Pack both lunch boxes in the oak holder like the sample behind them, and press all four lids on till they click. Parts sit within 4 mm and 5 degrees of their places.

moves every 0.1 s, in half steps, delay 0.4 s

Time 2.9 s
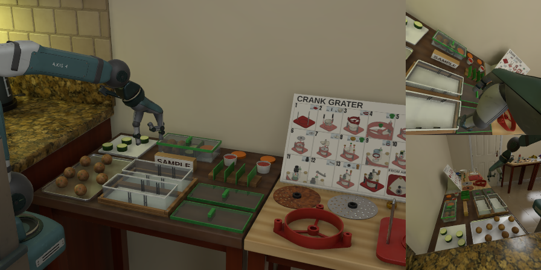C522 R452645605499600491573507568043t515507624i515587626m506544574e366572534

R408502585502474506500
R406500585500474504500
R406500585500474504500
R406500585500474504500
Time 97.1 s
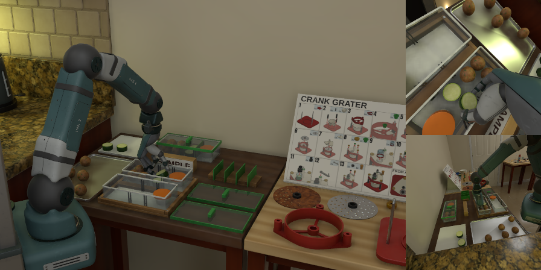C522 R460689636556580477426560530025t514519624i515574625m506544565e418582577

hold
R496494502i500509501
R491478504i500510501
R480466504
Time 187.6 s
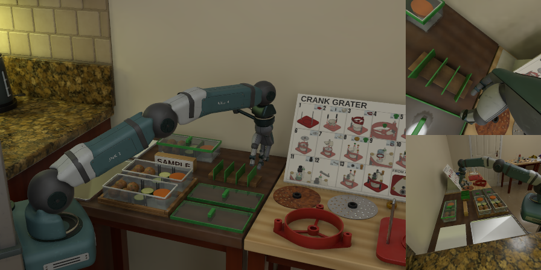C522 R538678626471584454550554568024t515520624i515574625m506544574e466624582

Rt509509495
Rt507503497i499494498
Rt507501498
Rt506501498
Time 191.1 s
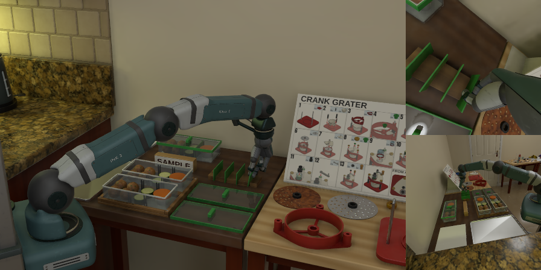C522 R538687627470583453549555568000t536551616i521544619m505540564e467627583

R434470497502500499500
R419480497501498497500
R403490497501498497500
R394494497504498498500
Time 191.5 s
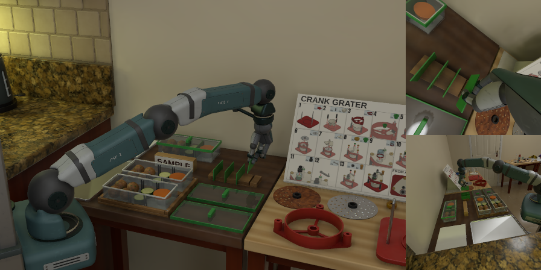C522 R535675627470583454549555568000t537551616i521544619m505540564e462617582

R393496498504500498500
R393498498502500499500
R393498498502500499500
R393498498504498498500
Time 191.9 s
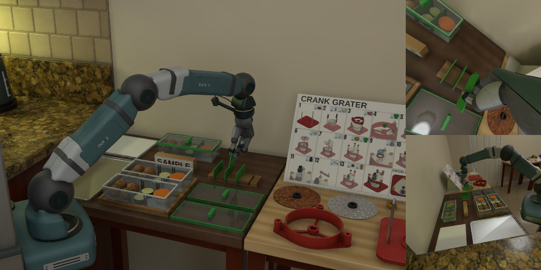C522 R520672627472584454549553569000t537552616i521544619m505540564e451600578

R393496498
R393496498502500499500
R395498499504500500500
R397500498
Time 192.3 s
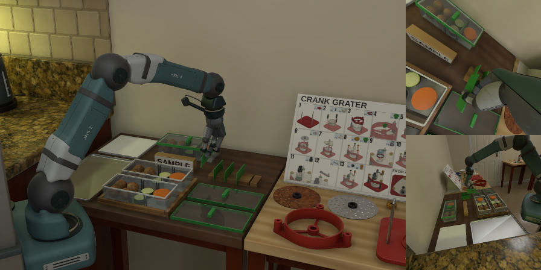C522 R497671626474586456550551570000t537552616i521544619m505540564e435586572

R402504498503498501500
R424510500503498501500
R448514500
R472512501
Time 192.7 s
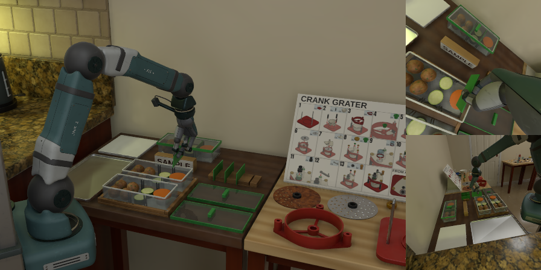C522 R475671626475588459549548572000t537552616i521544619m505540564e420578564

hold
hold
hold
R501508502500504500500
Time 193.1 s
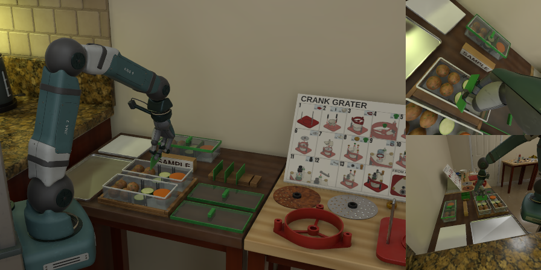C522 R458673625475588460548547574000t537552616i521544619m505540564e412574559

R500516504501506502500
R499518503
R500514500500502500500
R499510498498502501500
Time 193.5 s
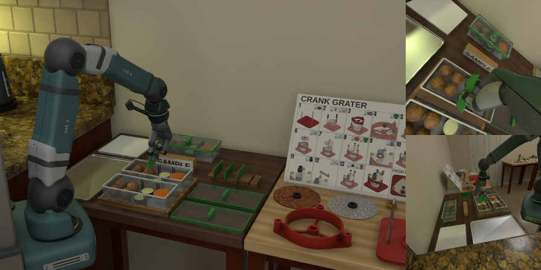C522 R457674626475588460549547573000t537552616i521544619m505540564e412574559

R500512500495502504500
R503514503490500507500
R505514507489498509500
R499510507490498507500
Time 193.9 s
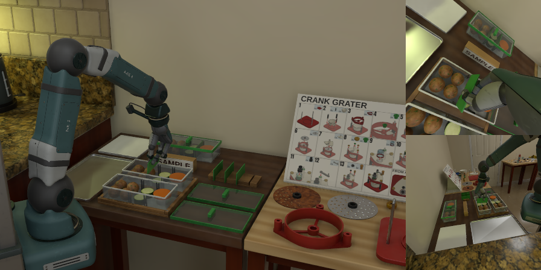C522 R457677626473588461550548572000t537552616i521544619m505540564e413575561

R492508508495496504500
R492512506498496501500
R493518503500496500500
R496522502
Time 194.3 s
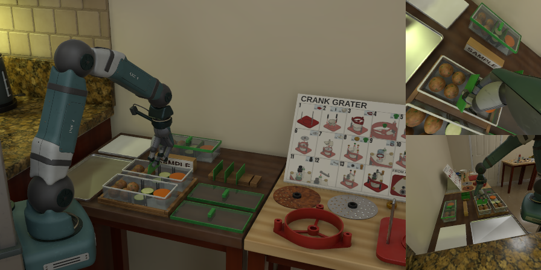C522 R457680627469583454547555568000t537552616i521544619m505540564e417577566

R496522502
hold
R498506501
hold
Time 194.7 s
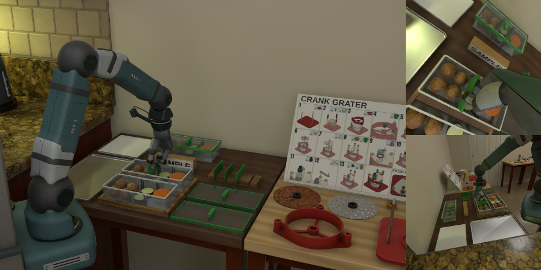C522 R456682627470583453545556569000t537551616i521544619m505540564e417578567

Rt495500501
Rt500502500
hold
Rt500501500
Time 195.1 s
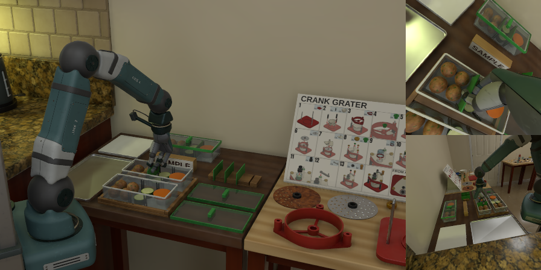C522 R456685627470583453545556569000t537551616i521544619m505540564e418578569

Rt500501500
hold
Rt500501500
hold
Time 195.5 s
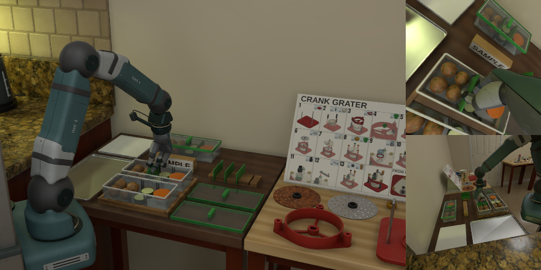C522 R456685627470583453545556569000t539552616i521544619m505540564e418578569

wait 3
Rt513501496
R498496501
R499480498t512501496
R508462499t510502495
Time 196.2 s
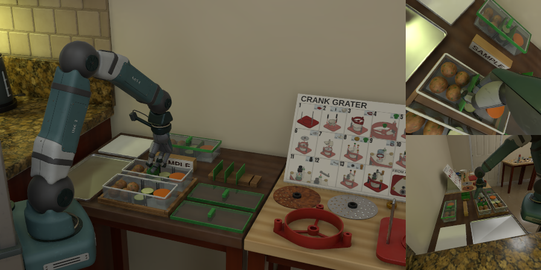C522 R456685627470583453545556569000t540552616i521544619m505540564e418578569

R540460503t506501497
R576470505498500501500t503501499
R602484505
R609492506498502501500t499500500
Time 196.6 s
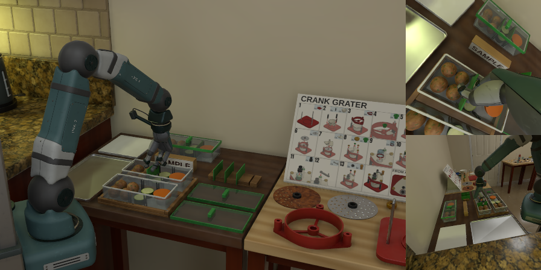C522 R456681627470583453545556569000t555554611i521546620m505540564e417578567

R611496505498502501500t499500500
R613498505
R613498505498500501500
R611498505498502501500
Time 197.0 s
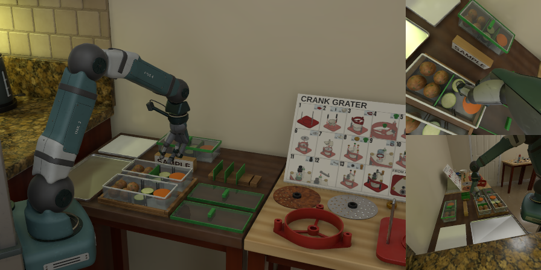C522 R475676628469582452546557568000t558554610i521546620m505540564e426582572

R611498505498502501500
R611498505
R610500508498500501500
R605504508
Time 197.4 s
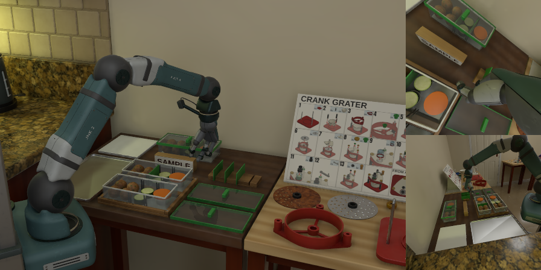C522 R496676629468581451546559567000t557554610i521546620m505540564e437589576

R582512504500502500500
R555516503
R529510501
hold
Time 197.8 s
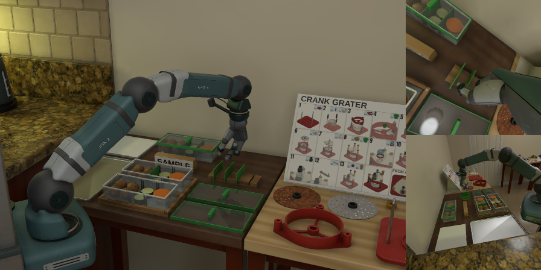C522 R522676631466580450545560566000t557554610i521546620m505540564e458612584

hold
hold
R498516501500498500500
R497532497500496500500
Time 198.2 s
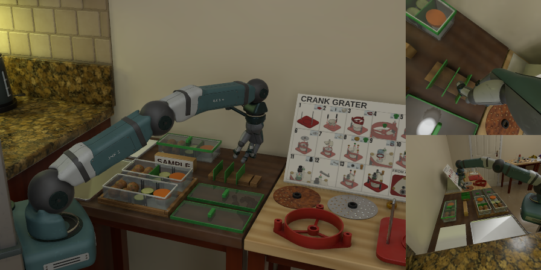C522 R530678631466580451546560565000t557554610i521546620m505540564e464624586

R498538496500496500500
R499536498
R498534501500498500500
R496530502
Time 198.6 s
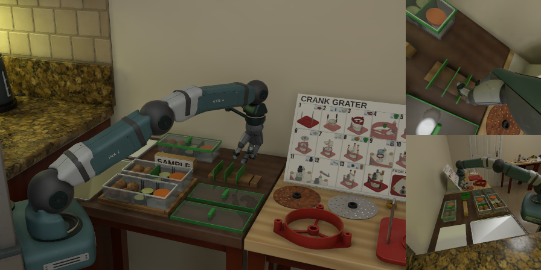C522 R529681631466580450545560566000t557554610i521546620m505540564e463623585

R498516501
hold
R500500500
hold
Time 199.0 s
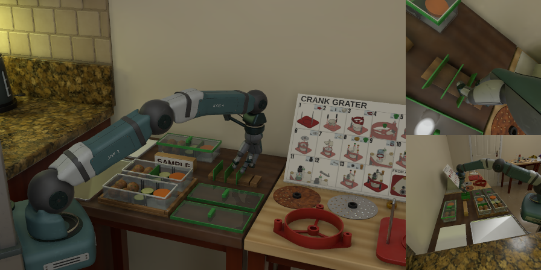C522 R529688631467580450544560567000t557554610i521546620m505540564e463623585

Rt491500503
hold
Rt490501503
Rt490501502
Rt490501502
Rt490501502
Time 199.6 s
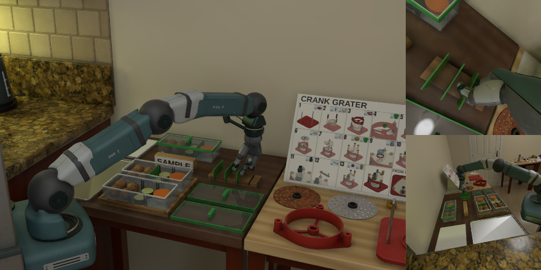C522 R529689631467580450544560567000t551554612i521546620m505540564e463623586

Rt490501501
Rt490498502
Rt489495503
Ri500501500
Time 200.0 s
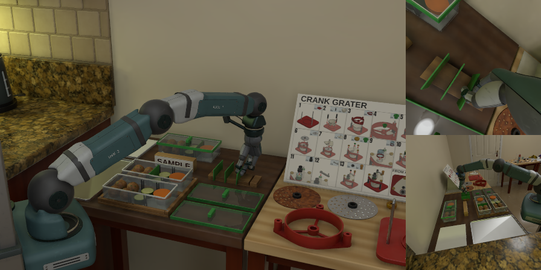C522 R529689631467580450544560567000t540555615i521546620m505540564e463623585

Rt489495503
hold
Rt490497502
hold
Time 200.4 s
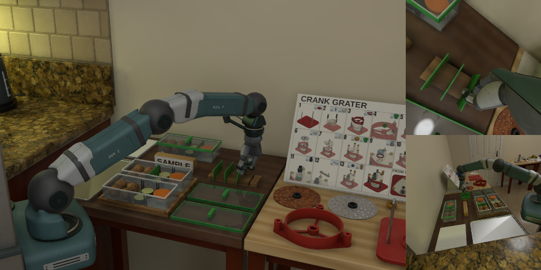C522 R529689631467580450544560567000t537553616i521545619m505540564e463623586

R500498500t494498502
R500484500i500501501
R500464500
R498442501
R491428499
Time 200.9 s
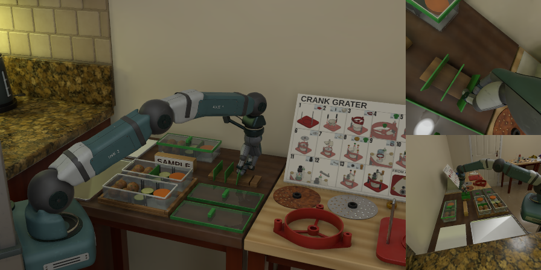C522 R529689631467580450544560567000t536553615i521544619m505540564e463623585

R463436494
R432454488501500497500
R411470483503500497500
R398484480505500496500
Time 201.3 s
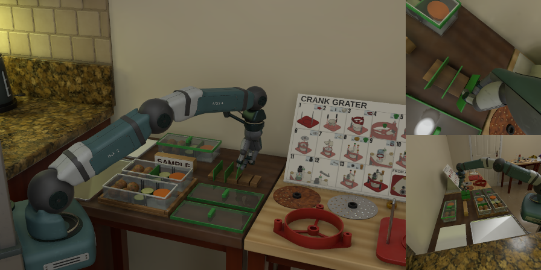C522 R529680631467580450544560567000t536552616i520544619m505540564e462620585

R392494480505500496500
R390494481503498497500
R392496480503498497500
R395496482503500497500
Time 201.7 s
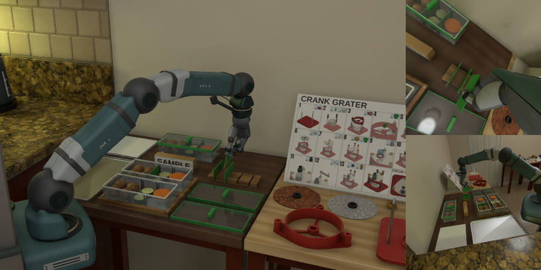C522 R517672629469581451545558568000t536552616i520544619m505540564e452603581

R395498482504500498500
R397500483504500498500
R416508486504500498500
R439514489
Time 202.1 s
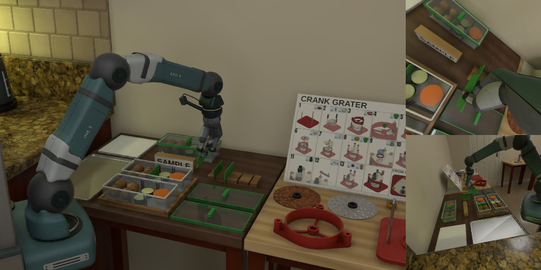C522 R491671624472584454546554570000t536552616i520544619m505540564e430583569

R465514495
hold
R498500501500500500500
hold
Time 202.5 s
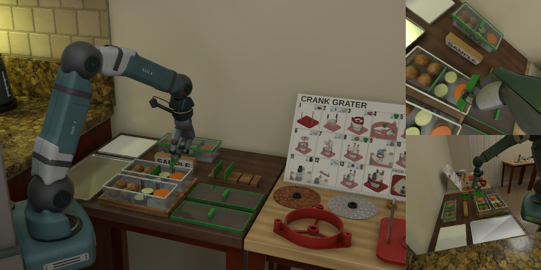C522 R472671621474586456547551572000t536552616i520544619m505540564e418576562

hold
R501506502
R502516506500502500500
R502518504
R500514500
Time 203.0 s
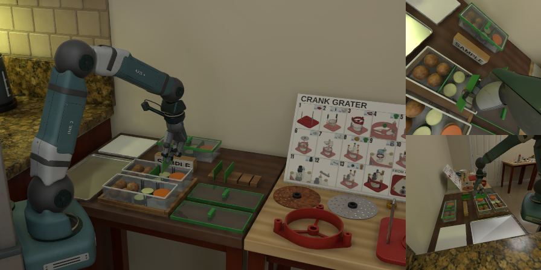C522 R469673621474586456547551572000t536552616i520544619m505540564e417576562

R501512497
R502512499497500503500
R503512503492500508500
R505514507488500512500
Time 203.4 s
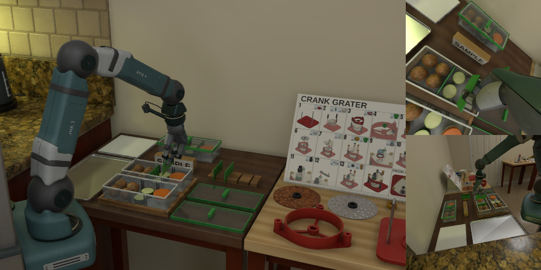C522 R469676621473586456548551571000t536552616i520544619m505540564e418577563

R499514507489498509500
R492512508493494505500
R489516505
R494526502500496500500
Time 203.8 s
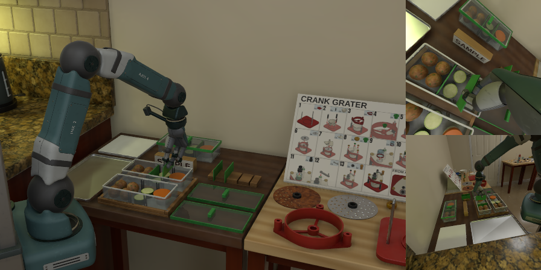C522 R469678621470583453546555569000t536552616i520544619m505540564e422579567

R498522501
hold
hold
Rt497502501
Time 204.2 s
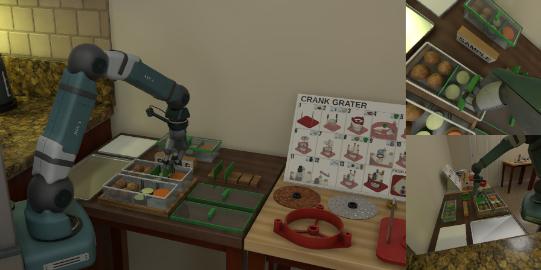C522 R468681623469580449542560568000t536552616i520544619m505540564e424580570

Rt500502500
Rt500502500
Rt500501500
Rt500501500
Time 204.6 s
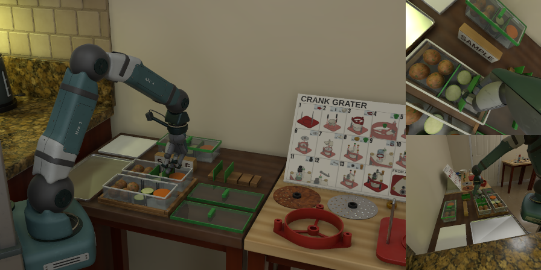C522 R468683623469580449542560569000t537552616i520544619m505540564e424581570

Rt500501500
Rt501501500
Rt501500500
hold
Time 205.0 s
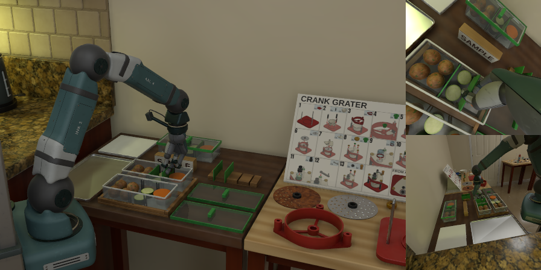C522 R468683623469580449542560569000t539553616i520545620m505540564e424581570

Rt503500499
Rt503500499
Rt503500499
R500498500t513501496
R502480499
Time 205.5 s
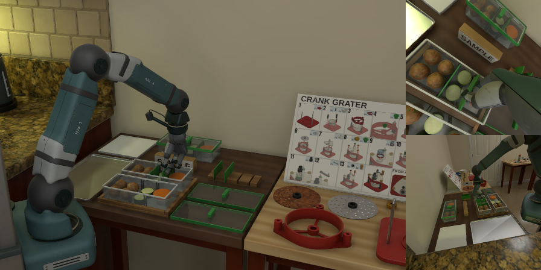C522 R468683623469580449541560569000t541553616i520545620m505540564e424581570

R511462500t510501496
R545464509
R584478519500502500500t502500499
R609492526498504501500
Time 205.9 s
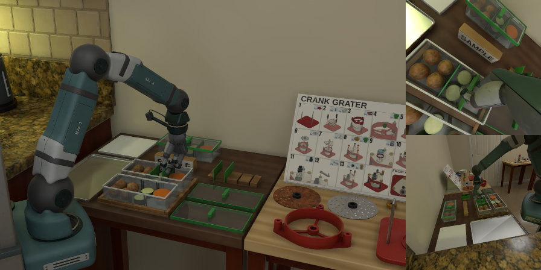C522 R468683623469580449541560569000t546553615i520545620m505540564e424581570

R612494524
R610496525500502500500
R610498525
R610500525500502500500
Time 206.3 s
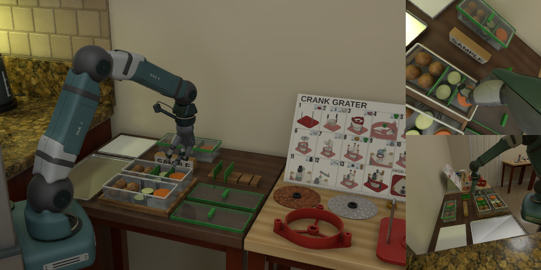C522 R477677625469580449542560569000t556554611i521545620m505540564e428582571

R606502525
R585510521502502499500
R558514515
R529510507
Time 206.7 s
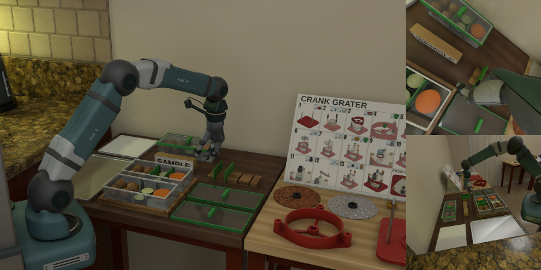C522 R504676631467580449543560567000t557554611i521545620m505540564e447599581

hold
hold
R500498500500500500500
R500500500
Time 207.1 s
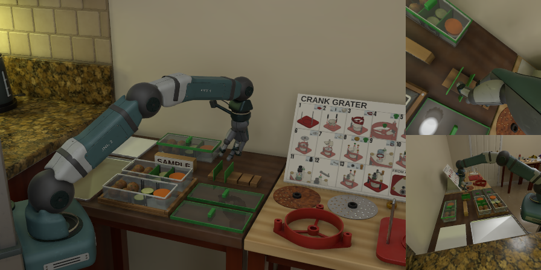C522 R519678634467580450544560567000t557554611i521545620m505540564e456612585

hold
R500502500
R499516498
R499532498500498500500
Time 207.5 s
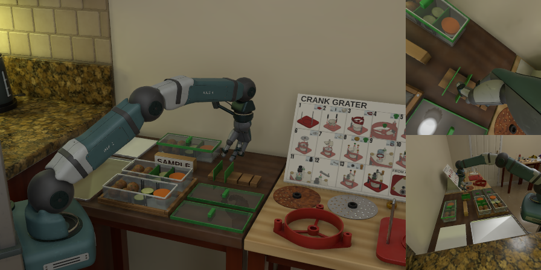C522 R520678634467580450544560567000t557554611i521545620m505540564e457613586

R499538498
R500538500
R498534501
R496528502
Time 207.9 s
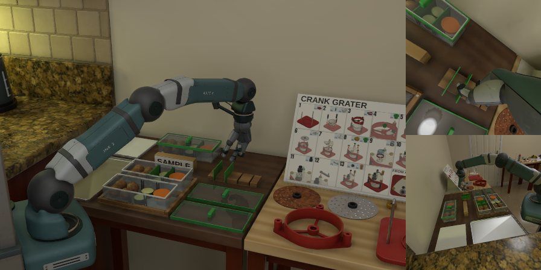C522 R520679634467580450544560567000t557554611i521545620m505540564e457613586

R496516502
hold
hold
hold
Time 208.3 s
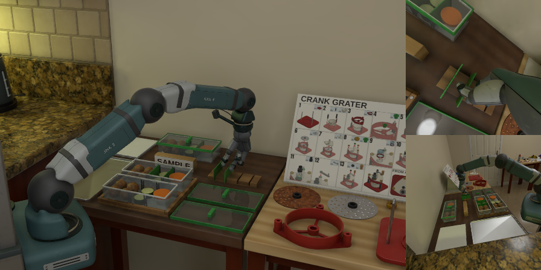C522 R520688634467580449543560567000t557554611i521545620m505540564e458615586

Rt490500503
hold
Rt490500503
Rt490501502
Rt490501502
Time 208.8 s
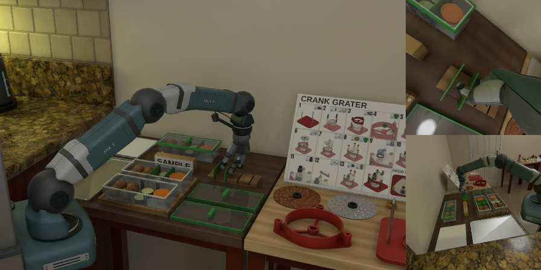C522 R520689634467580449543560567000t555554612i521545620m505540564e458615586

Rt490501501
Rt490501501
Rt490498502
Rt489496502
